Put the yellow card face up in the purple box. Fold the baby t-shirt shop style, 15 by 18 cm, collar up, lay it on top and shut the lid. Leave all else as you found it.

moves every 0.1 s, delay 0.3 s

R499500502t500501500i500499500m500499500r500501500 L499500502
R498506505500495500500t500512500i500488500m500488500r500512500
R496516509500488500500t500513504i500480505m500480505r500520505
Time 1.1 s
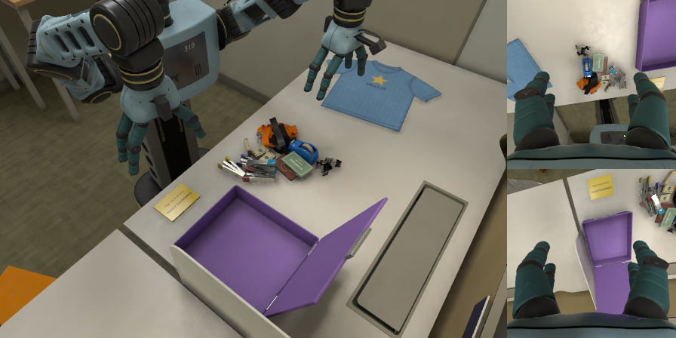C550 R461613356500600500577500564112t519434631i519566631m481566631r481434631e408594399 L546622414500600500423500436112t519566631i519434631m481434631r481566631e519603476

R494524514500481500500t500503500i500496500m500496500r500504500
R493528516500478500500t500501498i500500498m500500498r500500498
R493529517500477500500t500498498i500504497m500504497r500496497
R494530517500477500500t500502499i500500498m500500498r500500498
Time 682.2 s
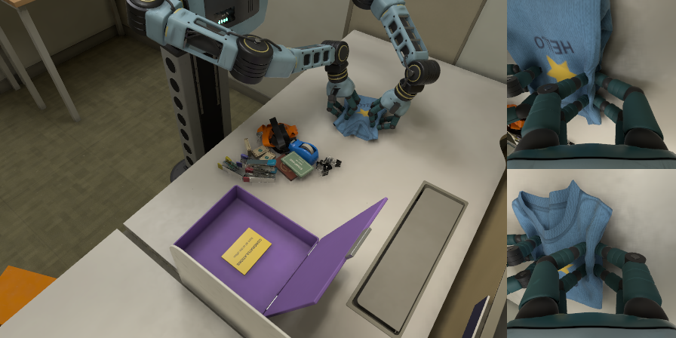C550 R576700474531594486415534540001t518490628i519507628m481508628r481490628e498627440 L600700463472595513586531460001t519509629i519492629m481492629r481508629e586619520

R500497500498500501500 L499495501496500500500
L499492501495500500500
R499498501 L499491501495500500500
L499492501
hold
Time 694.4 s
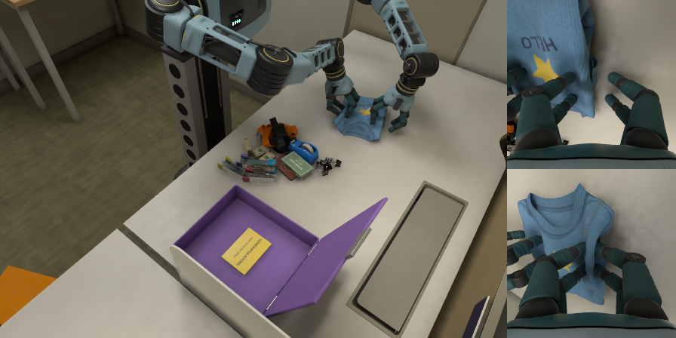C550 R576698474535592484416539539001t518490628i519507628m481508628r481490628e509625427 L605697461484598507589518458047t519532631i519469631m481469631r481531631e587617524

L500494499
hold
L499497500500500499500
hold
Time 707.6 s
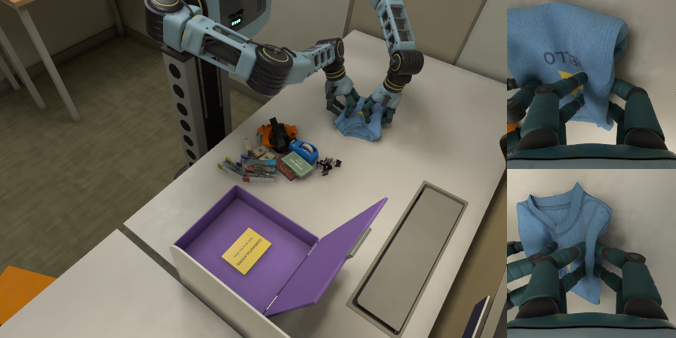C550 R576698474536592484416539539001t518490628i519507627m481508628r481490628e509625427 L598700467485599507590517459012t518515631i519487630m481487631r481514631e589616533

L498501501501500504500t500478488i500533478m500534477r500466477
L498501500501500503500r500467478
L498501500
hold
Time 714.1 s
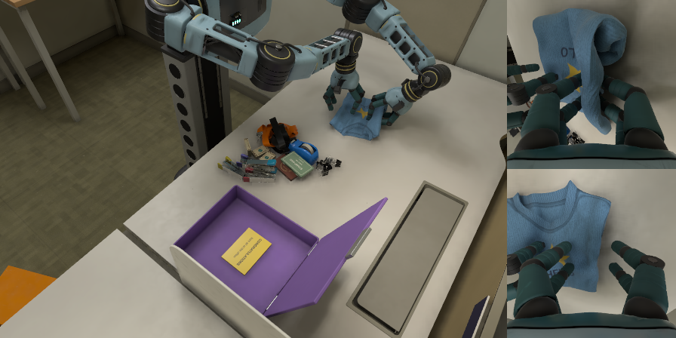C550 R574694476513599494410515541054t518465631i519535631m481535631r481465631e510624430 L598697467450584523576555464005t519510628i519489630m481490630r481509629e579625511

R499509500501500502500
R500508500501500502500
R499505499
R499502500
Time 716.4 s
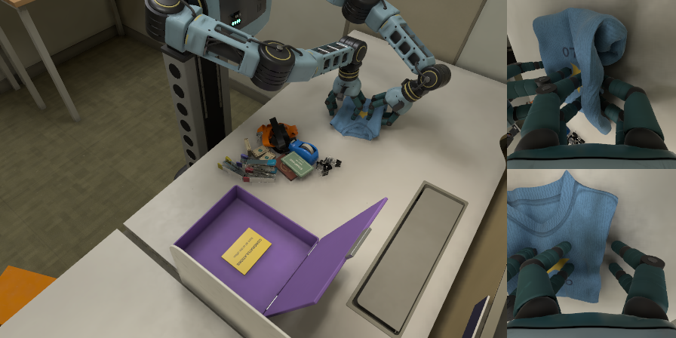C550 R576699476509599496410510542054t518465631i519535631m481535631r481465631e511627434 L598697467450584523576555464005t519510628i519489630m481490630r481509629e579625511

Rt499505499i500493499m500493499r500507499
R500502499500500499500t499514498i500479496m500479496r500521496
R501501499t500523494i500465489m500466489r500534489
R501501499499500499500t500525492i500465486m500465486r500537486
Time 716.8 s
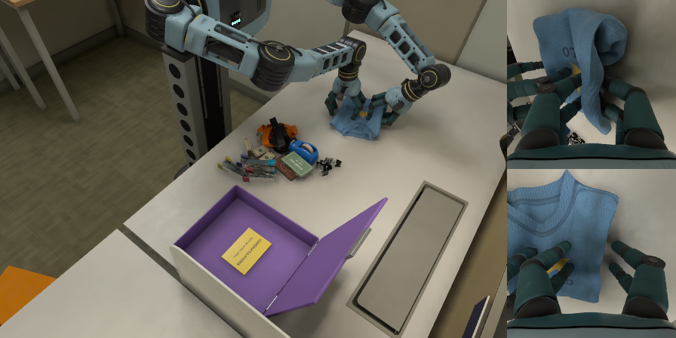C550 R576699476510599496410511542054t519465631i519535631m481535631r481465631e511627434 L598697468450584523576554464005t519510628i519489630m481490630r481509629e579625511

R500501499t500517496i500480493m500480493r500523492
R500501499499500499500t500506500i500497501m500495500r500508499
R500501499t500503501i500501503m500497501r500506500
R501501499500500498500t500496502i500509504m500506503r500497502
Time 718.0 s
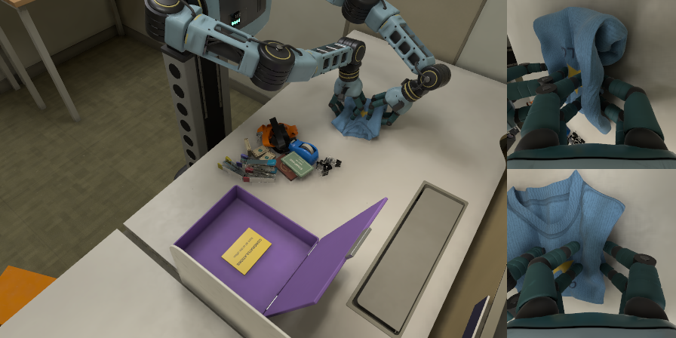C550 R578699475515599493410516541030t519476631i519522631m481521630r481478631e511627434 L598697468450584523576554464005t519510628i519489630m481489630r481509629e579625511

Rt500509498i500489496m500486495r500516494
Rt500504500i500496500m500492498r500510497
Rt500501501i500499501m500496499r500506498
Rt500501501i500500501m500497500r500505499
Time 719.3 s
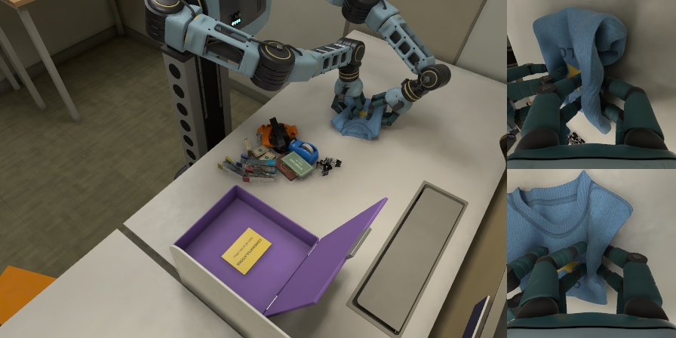C550 R579700475517598492411519541008t519487630i519512630m481512630r481488630e511627433 L598697468450584523576555464005t519510628i519489630m481489630r481509629e579625511

R501502499498500495500t500516493i500474486m500474486r500526486
R500502499498500495500t500522487i500466476m500465476r500535476
R500501499i500469479m500467478
R499501499499500498500
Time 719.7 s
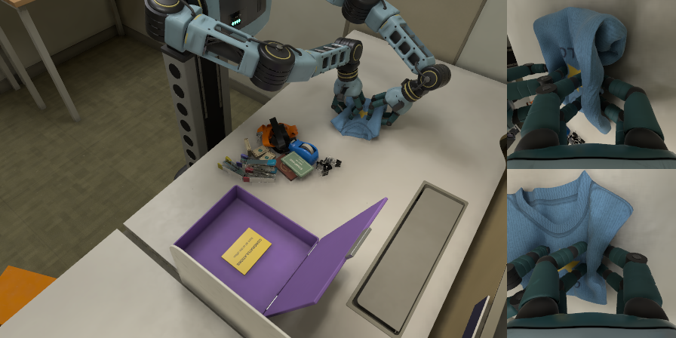C550 R579699475520597491412522541007t519488630i519511630m481511630r481489630e511626433 L598697468450584523576555464005t519510628i519489630m481489630r481509629e579625511

R500501499t500520489
hold
R500502499
hold
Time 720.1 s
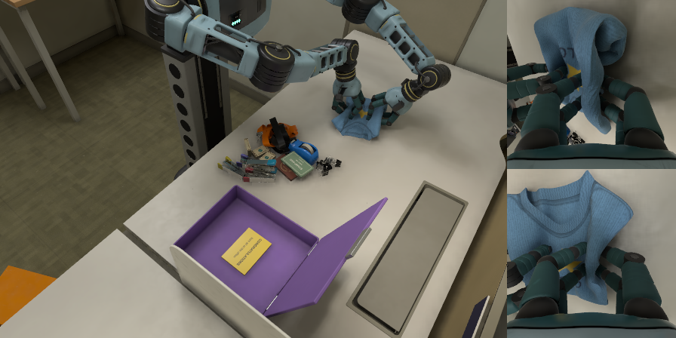C550 R579700474525596489413527541002t518490629i519508629m481509629r481490630e510626432 L598697467450584523576555464005t519510628i519489630m481489630r481509629e579625511

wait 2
R499497499 L499497501500500499500
R499492499 L499495501500500498500
R499489500 L499493501500500497500
R499486500499500500500r500533477 L498492501499500497500
R498485500497499500500 L498490502497498498500
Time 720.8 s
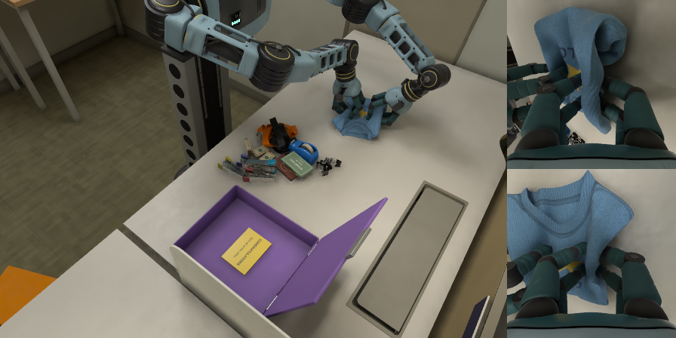C550 R580699474525596489413527540002t518490629i519508629m481509629r481490630e510626432 L598697468451584523576554464005t519510628i519489630m481489630r481509629e579625511

R498484498496497501500 L498486502495496499500
R498484498495495502500 L498484502494495499500
R498484498495494502500 L498484502493494499500
R498483498495494502500 L498484502493494499500
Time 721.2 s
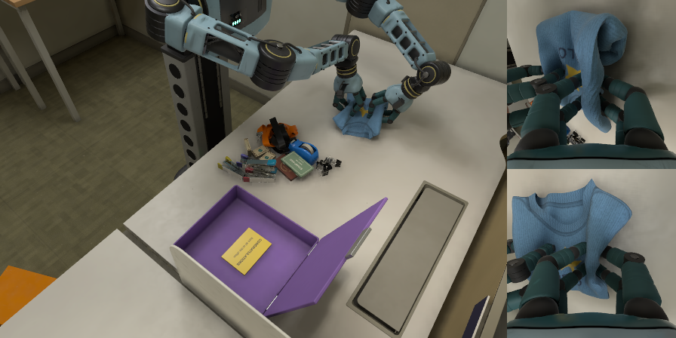C550 R580696474525596488413528540002t518490629i519507629m481509629r481491630e511624431 L598695468453586521578551464005t519510628i519489630m481489630r481509629e583623516

R497484498495495502500 L498484502493494499500
R498489498 L498488502
R498494499498498501500
L499497500499499500500
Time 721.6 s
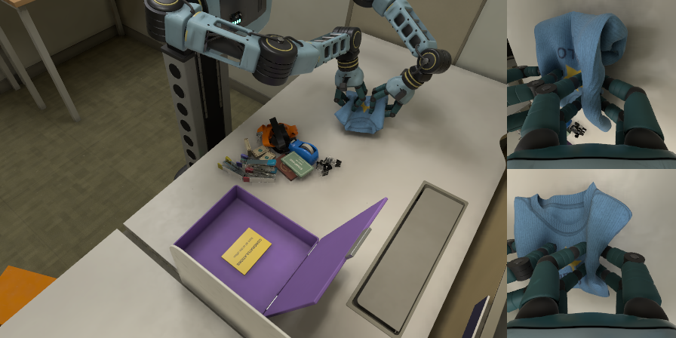C550 R579690473524596484410528533002t518490629i519508629m481509629r481491630e512621431 L598690468454588512581547465005t519510628i519489630m481490630r481509629e587619526

hold
hold
hold
hold
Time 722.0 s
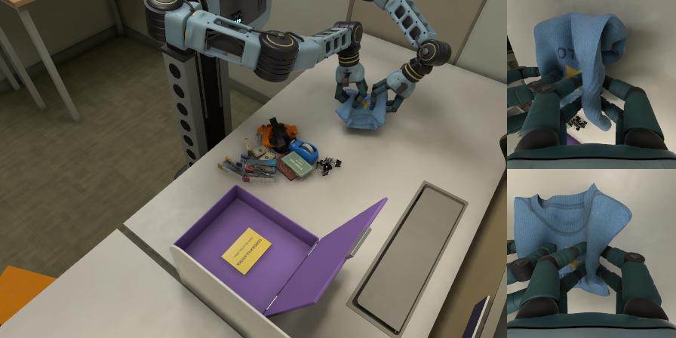C550 R579687473523596481408527529002t518490629i519508629m481509629r481491630e512619431 L598687468454588506582546466005t519510628i519489630m481490630r481509629e589617530

hold
hold
L499500500
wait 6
R497492497499497500500 L497492500499497500500
R496485495498493500500 L496485500499493501500
R495480493497490499500 L496479500498491501500
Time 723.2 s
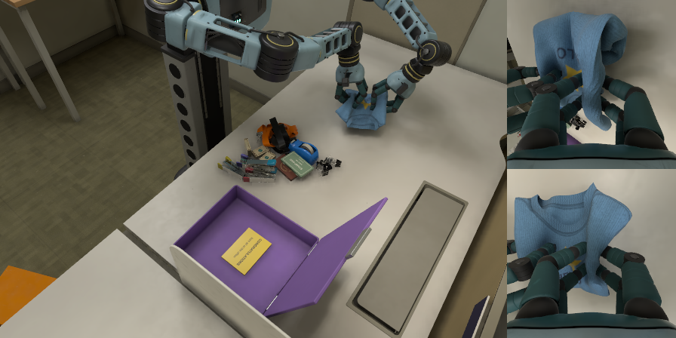C550 R579687473523596481408527529002t518490629i519508629m481509629r481491630e512619432 L598687468454588506583546467005t519510628i519489630m481490630r481509629e589618530

R495479493497489499500 L496478500498490502500
R495478493497490500500 L496478500497490502500
R495478493497490500500 L496479500497490502500
R495478493497490500500 L496478500497490502500
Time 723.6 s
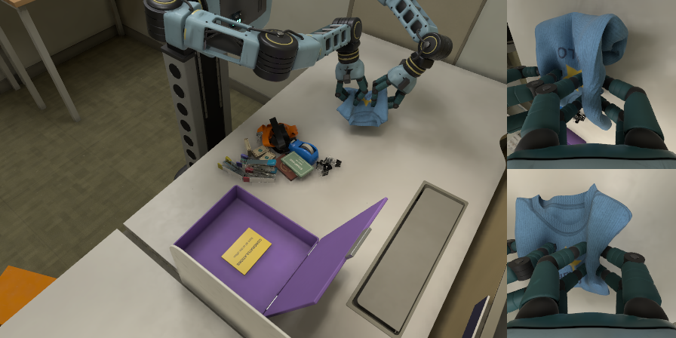C550 R578683471525595481406528521002t519490629i519507629m481509629r481491630e512617429 L597683468453588501584546472005t519510628i519489630m481490630r481509629e590616533

R494479492497489500500 L495479500498490502500
R491481488497488500500 L491481497498488502500
R489484485498487500500 L488483494499487501500
R487485482499487500500 L486485491499487501500
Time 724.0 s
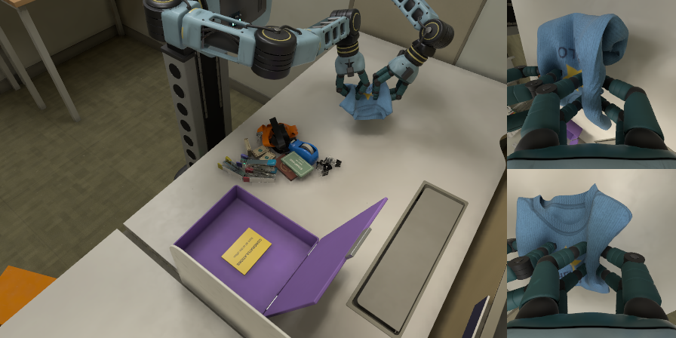C550 R577676469527594481405529508002t519490629i519507629m481509629r481491630e510612425 L596676468451587492586547480005t518510628i519489630m481490630r481509629e591613539

R487486481499487500500 L485485491499487500500
R487486480499487500500 L484486491499486500500
R487486481499486500500 L484486491499486500500
R487486481499486500500 L485486491499486500500
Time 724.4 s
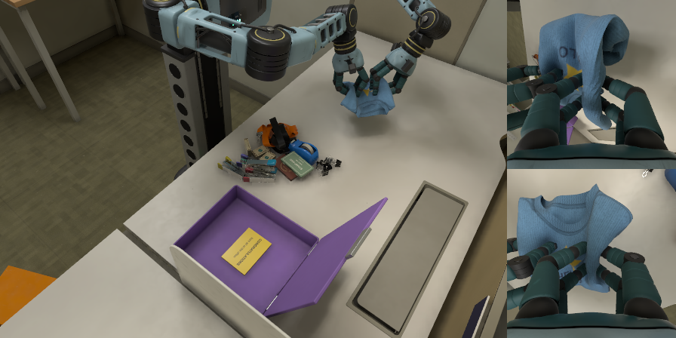C550 R574670464530594483405529493001t519490629i519507629m481509629r481491630e507608418 L593670465452586484588547493005t518510628i519489630m481490630r481509629e591612545

R487486481499486500500 L485486490499486500500
R487486480499487500500 L484486490499486500500
R486487481499487500500 L484486490499486501500e500491506
R486487481499486500500 L484486491499487500500
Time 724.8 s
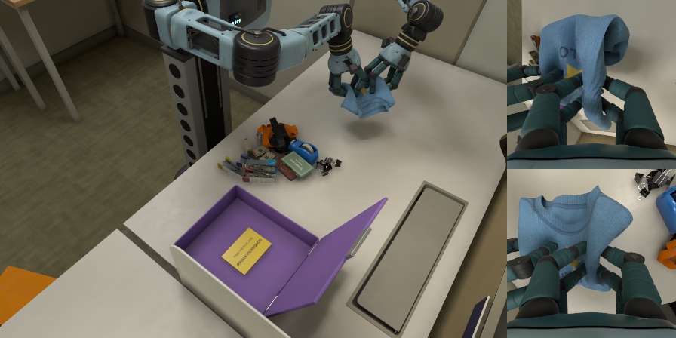C550 R570665457533594487407530478001t519490629i519507629m481509629r481491630e501606409 L588665462456586475588547507005t518510628i519489630m481490630r481509629e591610549

R487487481498486500500 L484487491499487500500
R487490480499487501500 L483490489499487500500
R487493480499488501500 L482493488499487501500
R486496479500488500500 L481496487500488500500
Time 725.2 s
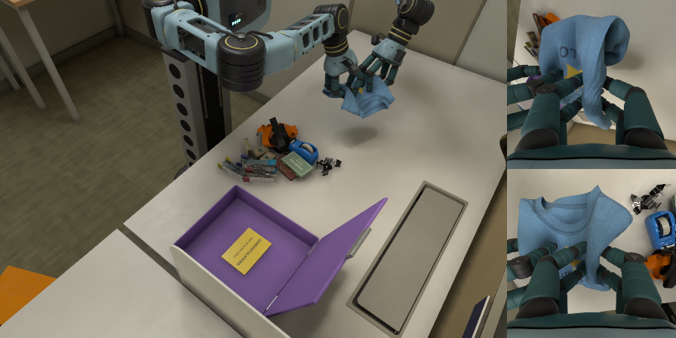C550 R565661451535593492412529463001t519490629i519507629m481509629r481491630e494603402 L583661459461586467586547520004t518510628i519489630m481490630r481509629e591607551

R486497479500488500500 L481497486500488500500
R486498479500488500500 L481497486500488500500
R486498480500488500500 L480497486500488500500
R486498480500488500500 L480497487500488500500
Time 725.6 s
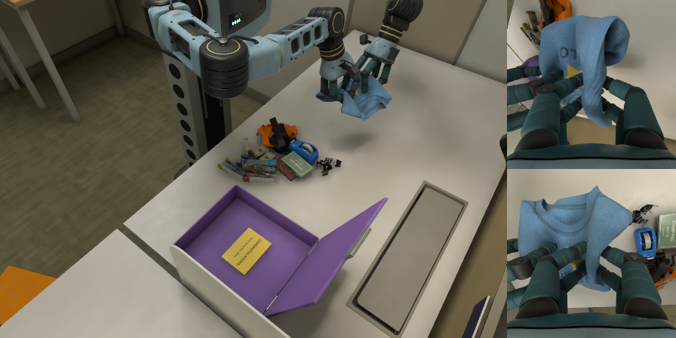C550 R561659444535593496418529450001t519490629i519507629m481509629r481491630e486602396 L578659454466586462582547532004t518510628i519489630m481490630r481509629e591605552

R486497480500487500500 L480497487499488500500
R487497479499487500500 L481497487499487500500
R487497480499488500500 L481497487500487501500
R487497480500488500500 L480497487500488501500
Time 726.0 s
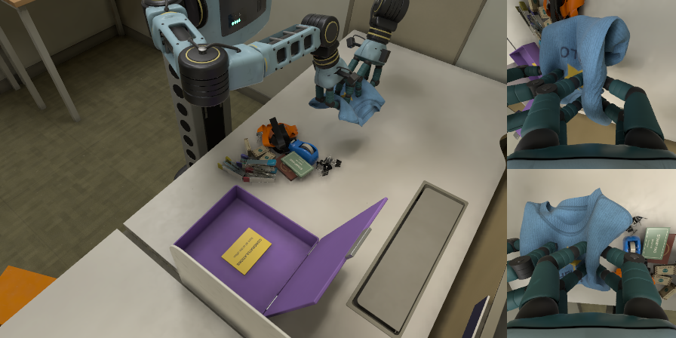C550 R557658437536593501427529439001t519490629i519507629m481509629r481491630e477603391 L571658449472586457577547544004t518510628i519489630m481490630r481509629e591604549

R487498480500488501500 L481498487500488500500
R487498480500488501500 L480498487500488500500
R487498481500488500500 L482497487500488500500
R491498487 L487498492
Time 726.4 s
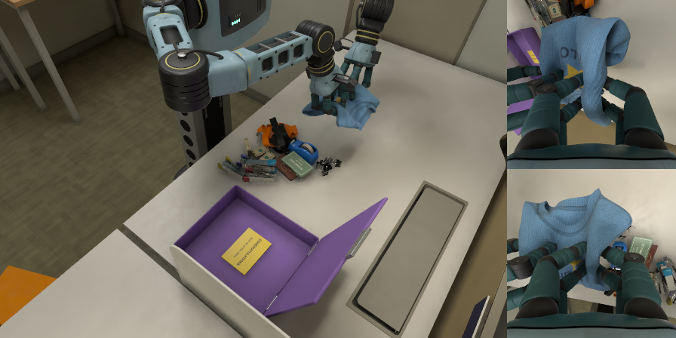C550 R553657430535593506436529428001t519490629i519507629m481509629r481491630e468603388 L565657445478586453569547555004t518510628i519489630m481490630r481509629e591602546

L492499496
R498499499 L497499500499498500500
R500499501499499500500
hold
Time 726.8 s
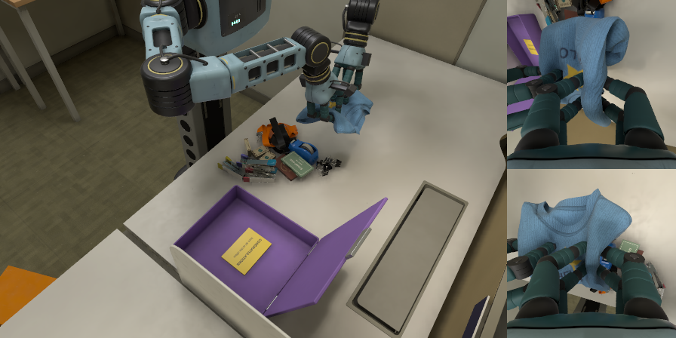C550 R549657424534593511445529421001t519490629i519507629m481509629r481491630e461604386 L560657440484586451562547563004t518510628i519490630m481490630r481509629e591599540

hold
R499500501500500500500
hold
L500500501
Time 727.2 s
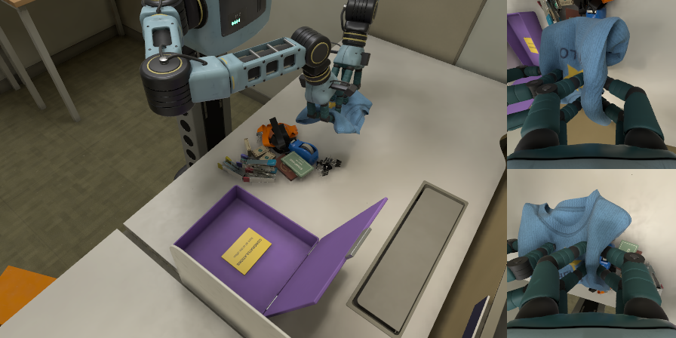C550 R549656424534593510446528421001t519490629i519507629m481509629r481491630e461604386 L560657440485586450562547563004t518510628i519490630m481490630r481509629e591599540

R499500502
hold
L500500501
hold
R500499501
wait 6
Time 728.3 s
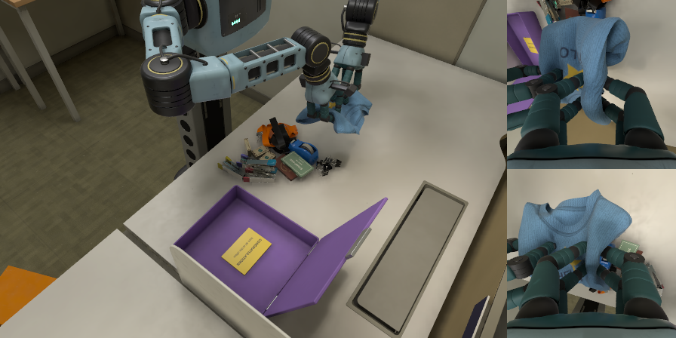C550 R549657424534593511446529421001t519490629i519507629m481509629r481491630e461604386 L560657440485586450562547563004t518510628i519490630m481490630r481509629e591599540

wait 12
B500496500
B500489500
R498500500 B500479501
L497499498501500500500 B500470501
B501461501
B501454501
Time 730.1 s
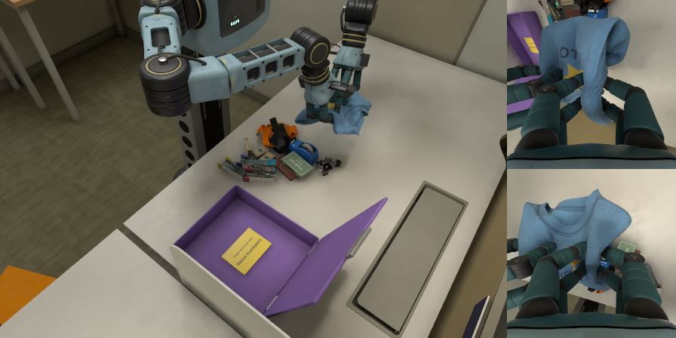C550 R548657423534594510446528421001t519490629i519507629m481509629r481491630e460604385 L559657439484585450562548563004t518510628i519490630m481490630r481509629e590599538

B501447501
B500442501
B500438502
B501436502
